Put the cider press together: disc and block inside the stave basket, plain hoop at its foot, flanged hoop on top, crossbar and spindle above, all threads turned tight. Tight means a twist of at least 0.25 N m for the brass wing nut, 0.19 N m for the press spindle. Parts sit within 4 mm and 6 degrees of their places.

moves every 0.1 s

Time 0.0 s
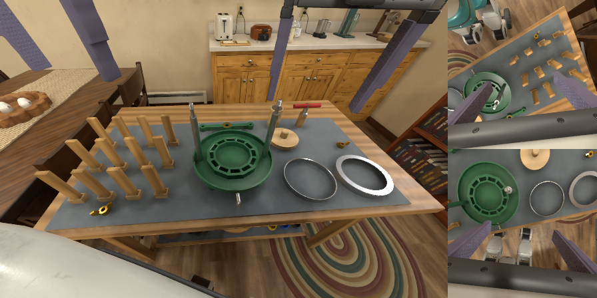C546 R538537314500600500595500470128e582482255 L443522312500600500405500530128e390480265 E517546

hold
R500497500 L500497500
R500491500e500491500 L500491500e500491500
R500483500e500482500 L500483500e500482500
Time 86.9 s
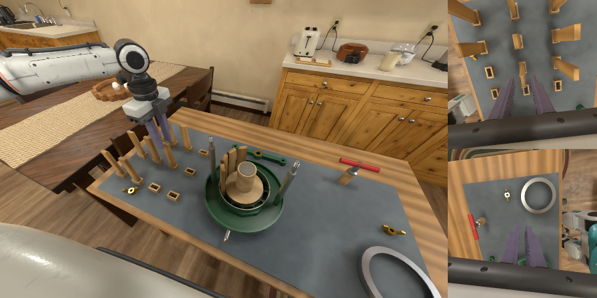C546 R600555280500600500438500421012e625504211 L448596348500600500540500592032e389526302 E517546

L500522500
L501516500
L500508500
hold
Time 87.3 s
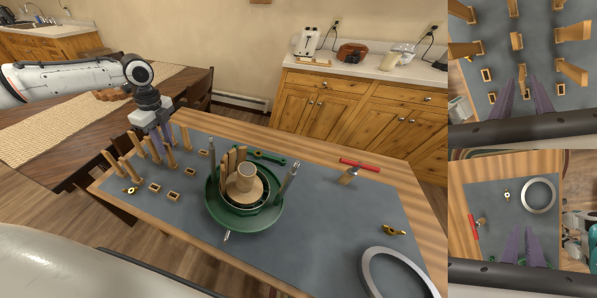C546 R600555280500600500438500421012e625504211 L448601348500600500540500592032e389529302 E517546

L500500500
L500500500500500500468
hold
hold
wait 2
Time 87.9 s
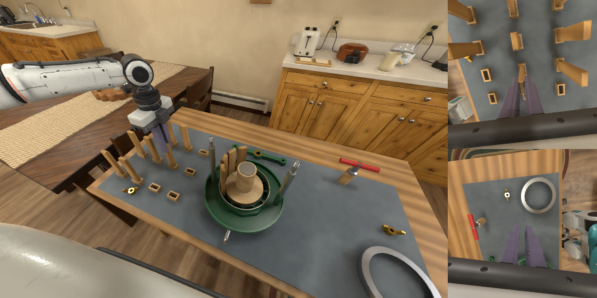C546 R600555280500600500438500421012e625504211 L448601348500600500540500592010e389529302 E517546

hold
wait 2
L500491500
L500481500500501500500
L501472499500502500500
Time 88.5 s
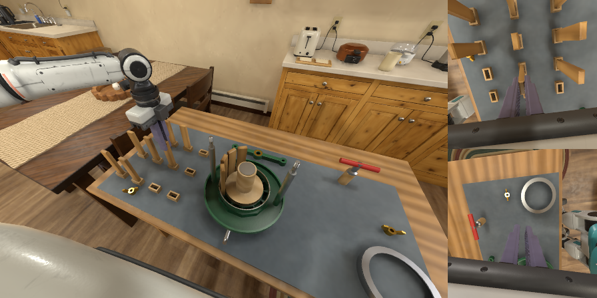C546 R600555280500600500438500421012e625504211 L448597348500600500540500592010e388528302 E517546

L504465497500504500500e503486500
L510460493500506500500e505483501
L516458487500508501500e508483503
L522460481500508501500e511484505
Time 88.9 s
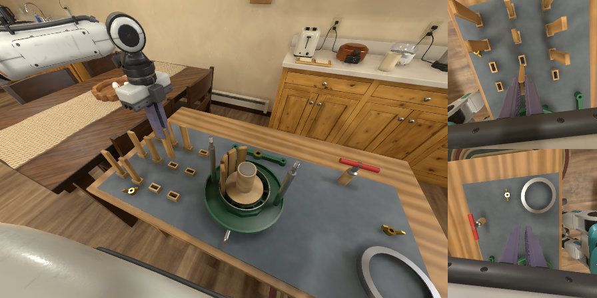C546 R600555280500600500438500421012e625504211 L452581345500600500548500588010e390521302 E517546

L528464477500508500500e514483506
L532469474499509500500e515483506
L533473472499509500500e518483507
L535476471500508500500
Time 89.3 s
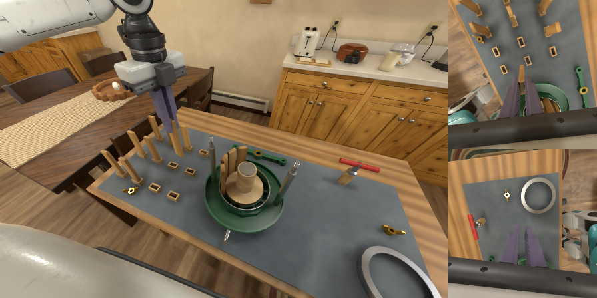C546 R600555280500600500438499421012e625504211 L465566334500600500559500581010e397514305 E517546

L536479470500508499500
L537480470499509499500
L537479470499509500500e528480506
L537479470499508500500
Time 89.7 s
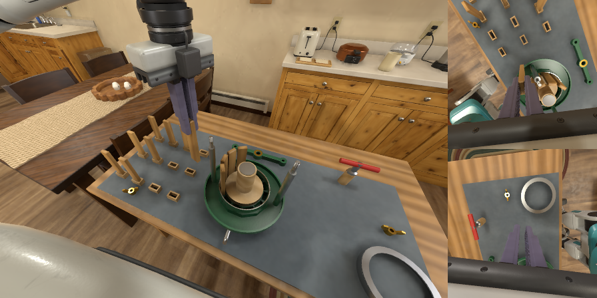C546 R600555280500600500438500421012e625504211 L481557320499600500569500572010e409506308 E517546

L537480470500508499500
L537484469500508499500
L535492470499508500500e533485501
L526514479499507500500
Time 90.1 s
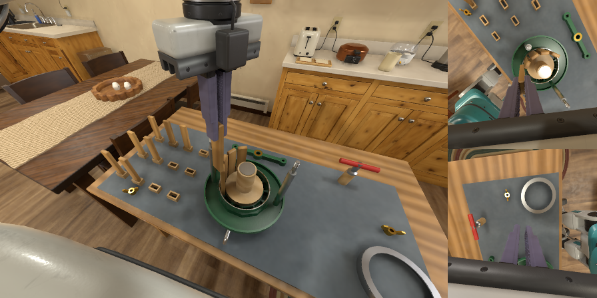C546 R600555280500600500438500421012e625504211 L497550307499600500578501563010e424498309 E517546

L514536489500504499500
L505548497500502499500
L500548500e498519509
L500542500e498516507
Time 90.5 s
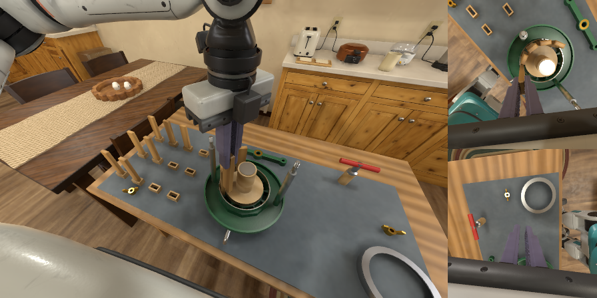C546 R600555280500600500438500421012e625504211 L501569304500600500580500560010e427505313 E517546

L500535500e499514506
L500527500e500511505
L500519500e500507503
L500510500
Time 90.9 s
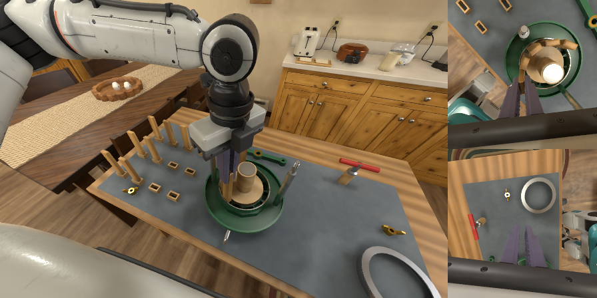C546 R600555280500600500438500421012e625504211 L501581304500600500580500560010e427510315 E517546

L500503500
hold
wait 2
L500501501
L500504502499500499500
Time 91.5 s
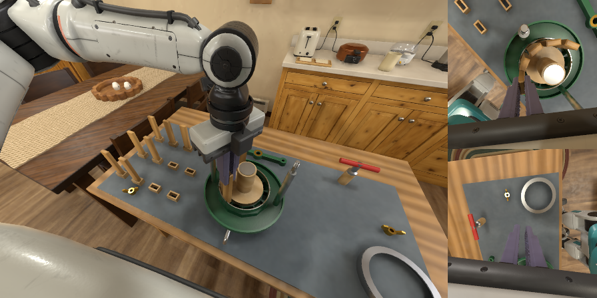C546 R600555280500600500438500421012e625504211 L501582304500600500580500560010e427510316 E517546

L500505501
L499505500
L500505500
L500505500
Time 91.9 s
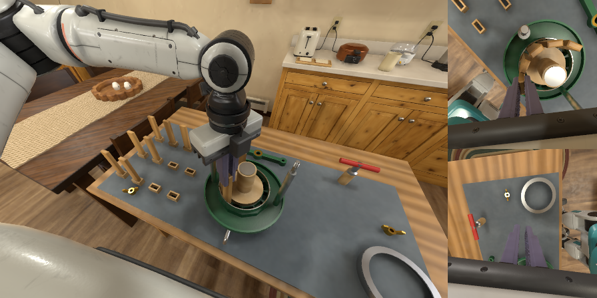C546 R600555280500600500438500421012e625504211 L501584304501600499580500560010e426512316 E517546

L500506500
L500506500
L500505500
L500505500
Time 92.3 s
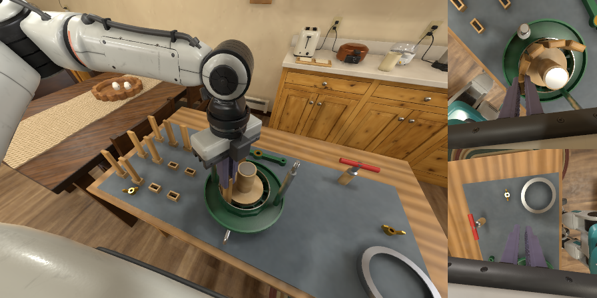C546 R600555280500600500438500421012e625504211 L501587304501600499580500560010e426513316 E517546

L500505500
L500505500500500500510
L500503500500500500509
hold
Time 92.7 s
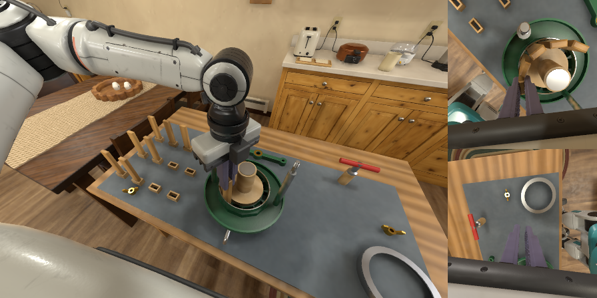C546 R600555280500600500438500421012e625504211 L501589304501600499580500560011e426514317 E517546

hold
hold
hold
hold
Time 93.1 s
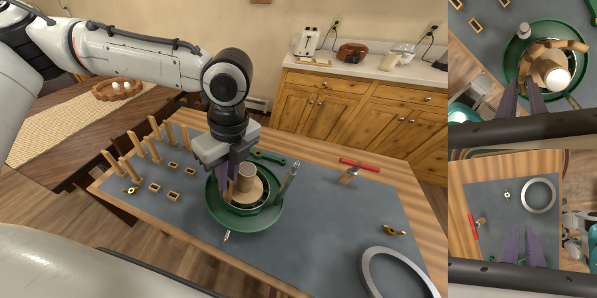C546 R600555280500600500438500421012e625504211 L501589304501600499580500560019e426514317 E517546

hold
hold
hold
L500492500
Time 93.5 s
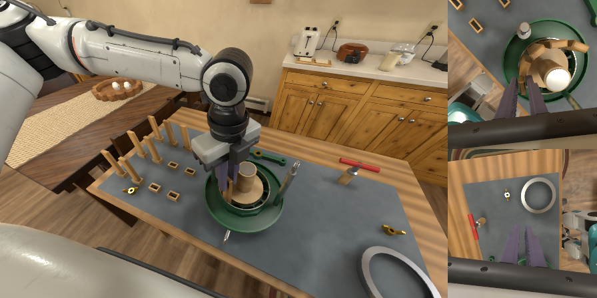C546 R600555280500600500438500421012e625504211 L501589304501600499580500560019e426514317 E517546

L500482500
L500473500
L497469501500499500500
L485471506500496500500e483487491
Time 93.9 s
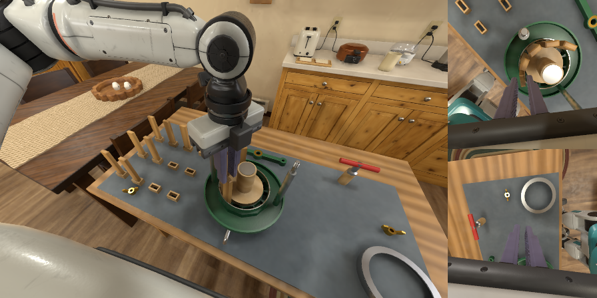C546 R600555280500600500438500421012e625504211 L500578304501600499580500560019e425510315 E517546

L471478512500493501500e470491489
L461492518500492501500
L458504522500492500500
L460509527500492500500
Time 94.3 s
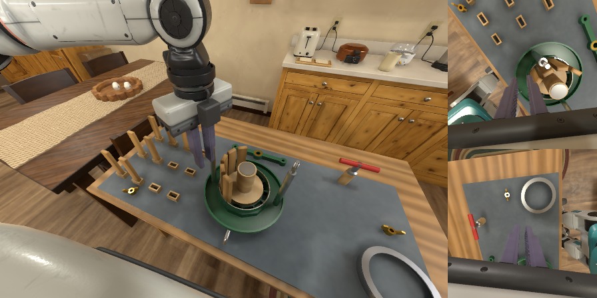C546 R600555280500600500438500421012e625504211 L485574312501600499573500569019e409511310 E517546

L463510532500492501513
L468510537500491501500e478510491
L473509541500491501500
L478509543501492501500
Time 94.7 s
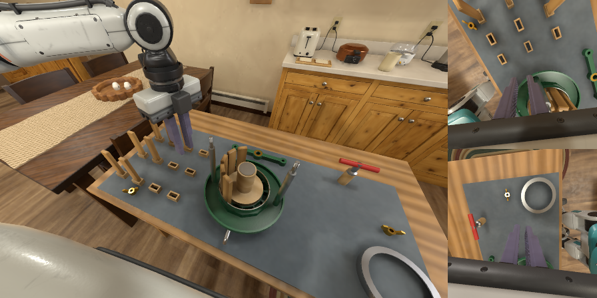C546 R600555280500600500438500421012e625504211 L471578328501600499563500578031e399516307 E517546

L481510545501492501500
L485510547501492500500
L488510548501492500500
L490509548501492501500e515501509
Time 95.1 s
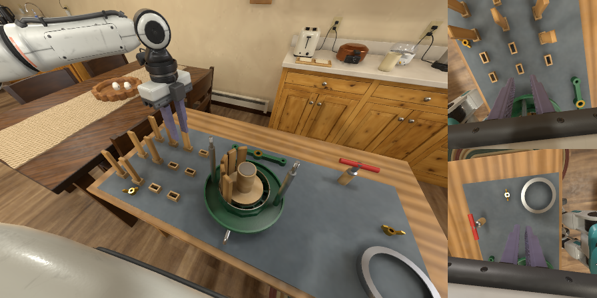C546 R600555280500600500438500421012e625504211 L463582348501600499553501585032e400520308 E517546

L492509547501492501500e518500510
L493507543501493500500
L494507538501494500500
L495505531502495500500
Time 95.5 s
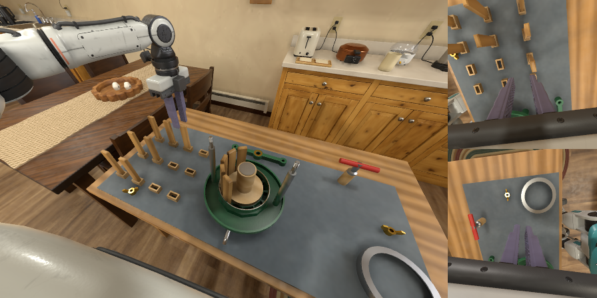C546 R600555280500600500438500421012e625504211 L459586367500600498543501590032e408521313 E517546

L497504524502496500500
L499502513
L501501504
hold
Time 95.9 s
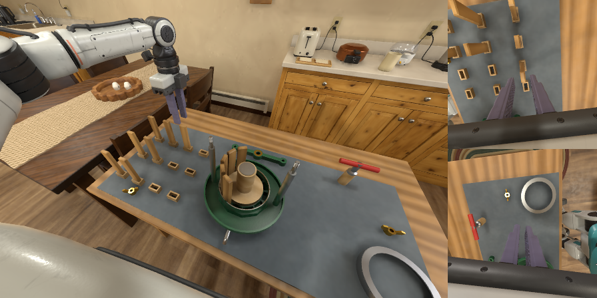C546 R600555280500600500438500421012e625504211 L458587373500600500540500592032e411522315 E517546

hold
hold
hold
L500510500
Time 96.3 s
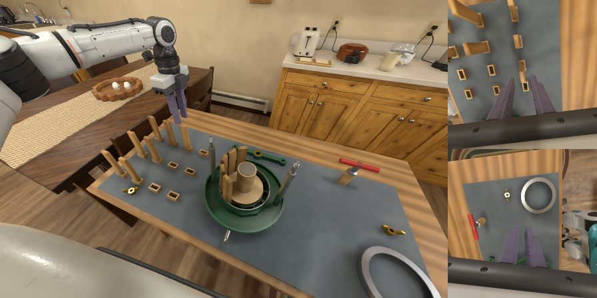C546 R600555280500600500438500421012e625504211 L459587374500600500540500592032e411522315 E517546

L500520500
L499526500
L500526500e500509502
L500521500e500506501
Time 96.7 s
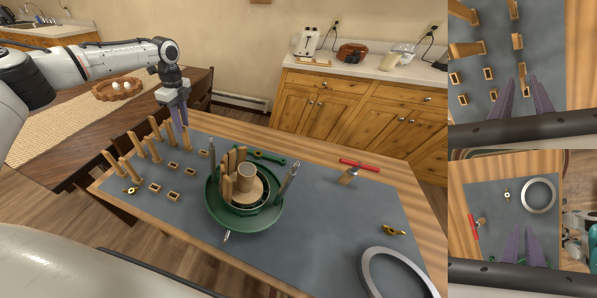C546 R600555280500600500438500421012e625504211 L459598373500600500540500592032e411527315 E517546

L500515500e500505501
L500508500e499504500
hold
L500500500
L500500500500500500468
hold
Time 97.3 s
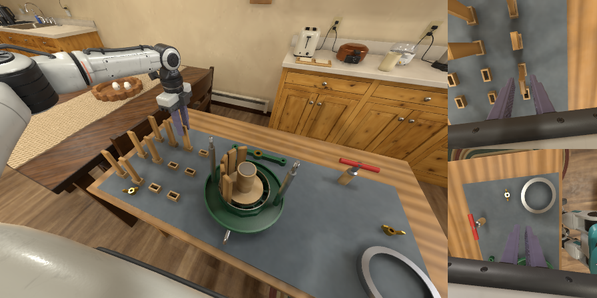C546 R600555280500600500438500421012e625504211 L459601373500600500540500592032e411528315 E517546

hold
hold
hold
hold
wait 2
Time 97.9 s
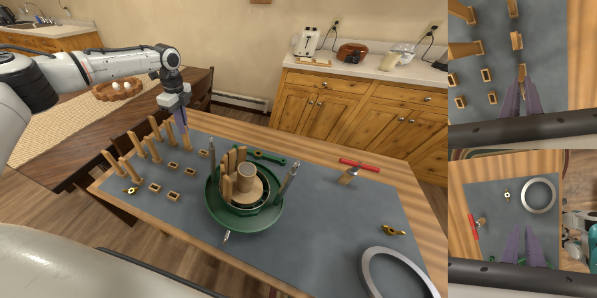C546 R600555280500600500438500421012e625504211 L459601373500600500540500592010e411528315 E517546

L500491500
L500480500
L501469499
L504462497e504482499
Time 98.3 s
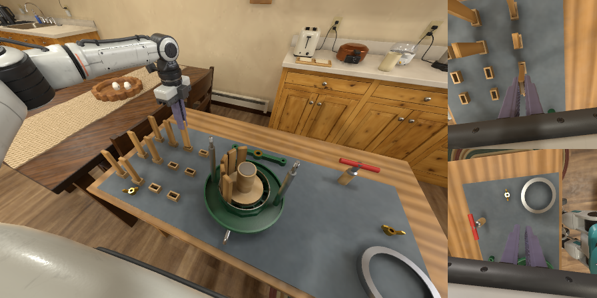C546 R600555280500600500438500421012e625504211 L459594373500600500540500592010e411525315 E517546

L512458492e506479498
L521457486e509480499
L528460480e511481499
L533465477e514483500
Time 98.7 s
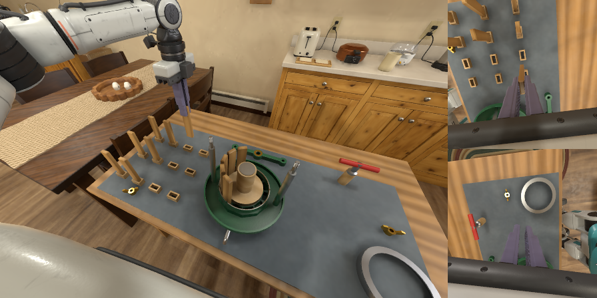C546 R600555280500600500438500421012e625504211 L467575368500600501540499592010e414516314 E517546

L537471474e517484501
L539475473e519485501
L540478472e521486500
L541479471e524486500
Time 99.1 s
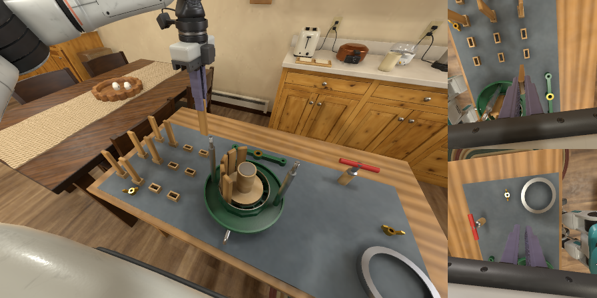C546 R600555280500600500438500421012e625504211 L484563356500600501540499592010e422509314 E517546

L541481471e526486500
L541481471e528486499
L541481471e530487497
L541480471e533487496
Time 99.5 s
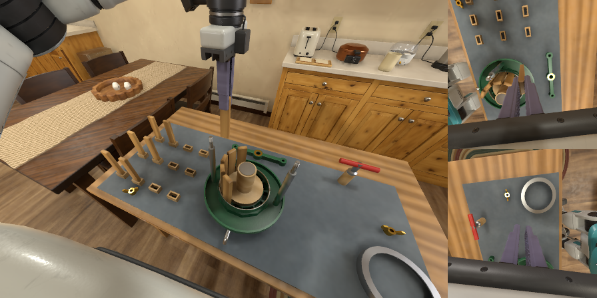C546 R600555280500600500438500421012e625504211 L502555343500600500540500592010e435503313 E517546

L542482471e534488494
L541488472e533490494
L531510479e522500499
L520532487e509511505
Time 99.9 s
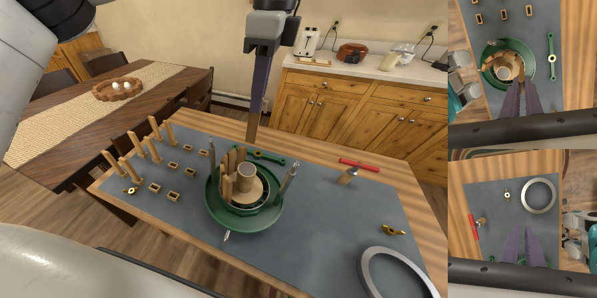C546 R600555280500600500438500421012e625504211 L518550332500600501540500592010e448500312 E517546

L509547494e500518509
L503550498e496520510
L500545500e495519509
L499538500e497517507
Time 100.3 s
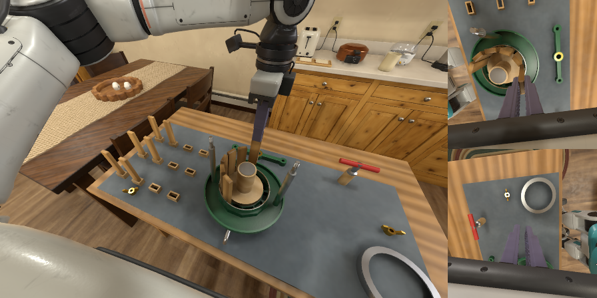C546 R600555280500600500438500421012e625504211 L521572329500600500540500592010e448508315 E517546

L499529501e498513505
L500521501e499509503
L500511500
hold
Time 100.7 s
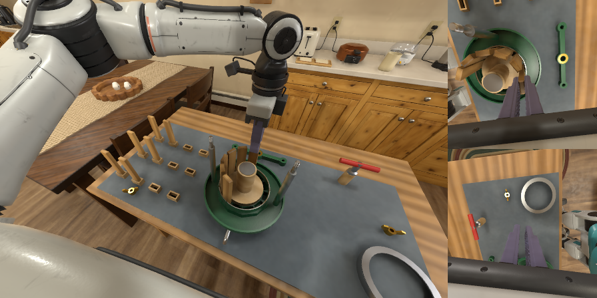C546 R600555280500600500438500421012e625504211 L521582329500600500540500592010e447512317 E517546

hold
hold
L500500500
L500503501499500500500
L500505501
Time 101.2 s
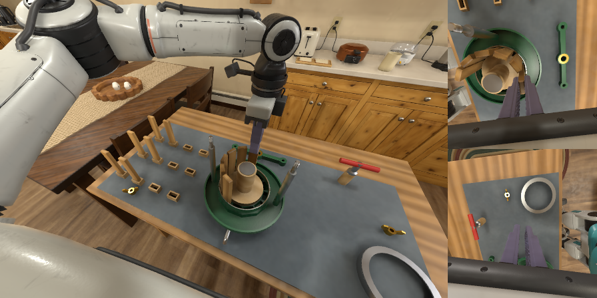C546 R600555280500600500438500421012e625504211 L521583329500600499540501592010e447513317 E517546

L500505500
L500505500
L500505500
L500505500
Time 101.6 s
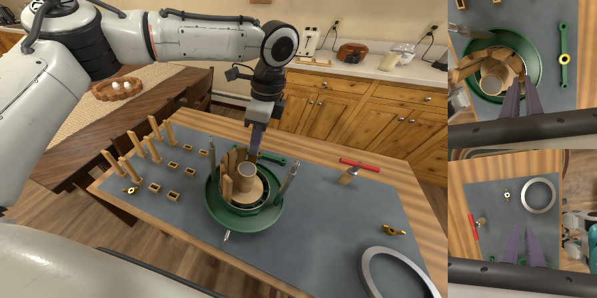C546 R600555280500600500438500421012e625504211 L521585330500600500540500592010e447514317 E517546

L500506500
L500506500
L500505500
L500505500
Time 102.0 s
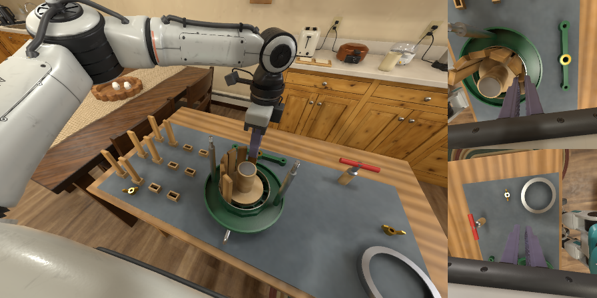C546 R600555280500600500438500421012e625504211 L521587330500600499540500592010e447515318 E517546

L500505500
L500504500500500500510
L500502500500500500509
hold
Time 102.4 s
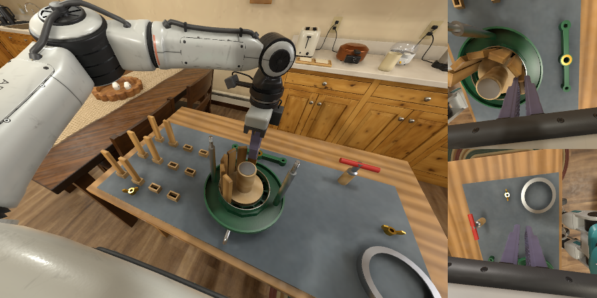C546 R600555280500600500438500421012e625504211 L521589330500600500540500592011e447516318 E517546

hold
hold
hold
hold
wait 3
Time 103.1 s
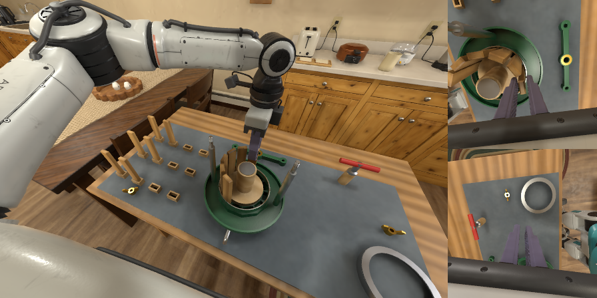C546 R600555280500600500438500421012e625504211 L521589330500600500540500592019e447516318 E517546

L500491500
L500481500
L499471500e498484495
L496467500
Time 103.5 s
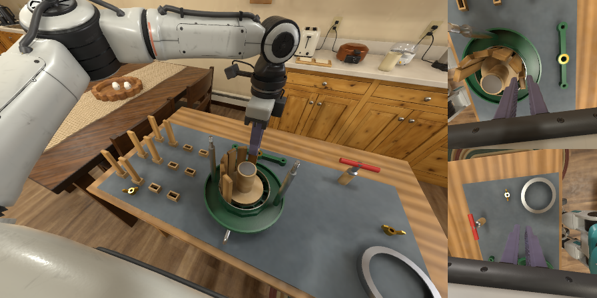C546 R600555280500600500438500421012e625504211 L521581330500600500540500592019e447512317 E517546

L482472505
L466481511
L455493513
L450504511e456503498
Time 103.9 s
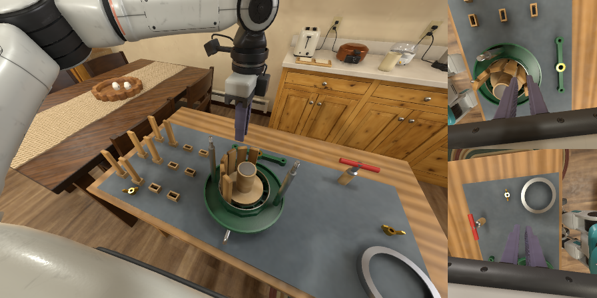C546 R600555280500600500438500421012e625504211 L508573333500600500540500592019e435510316 E517546

L449508509e453503494
L449508507500500500513
L449508504
L448509502
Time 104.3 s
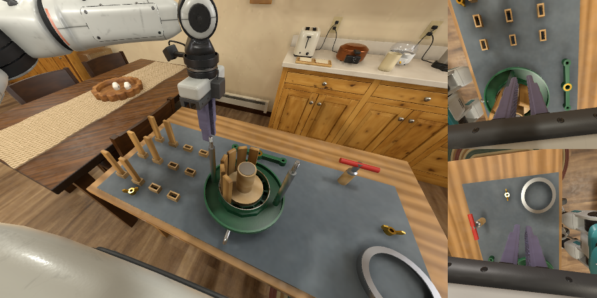C546 R600555280500600500438499421012e625504211 L486576337501600500540500592019e413513313 E517546

L448508500
L449508499e459509480
L449508497e461509477
L449508496500500501500e462513475
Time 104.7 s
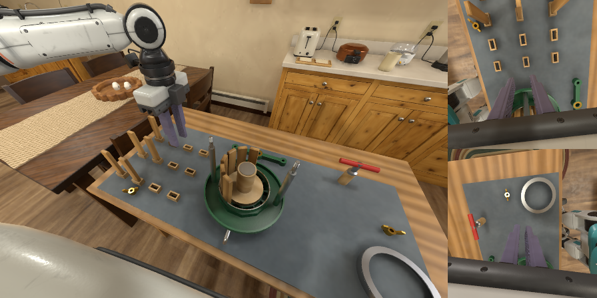C546 R600555280500600500438499421012e625504211 L463580336501600500540500592032e394518304 E517546

L449508495e464515473
L449508494e466515470
L449508493
L450508493
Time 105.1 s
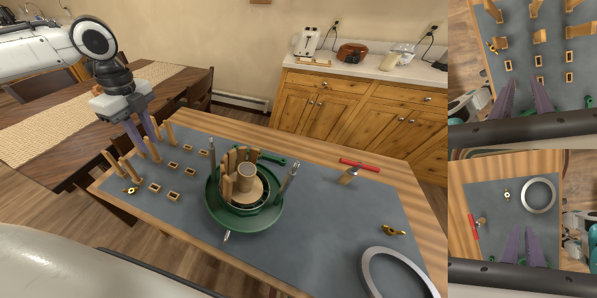C546 R600555280500600500438500421012e625504211 L440584334501600500540500592032e378525290 E517546

L454507494
L459506494
L467505496
L476504497
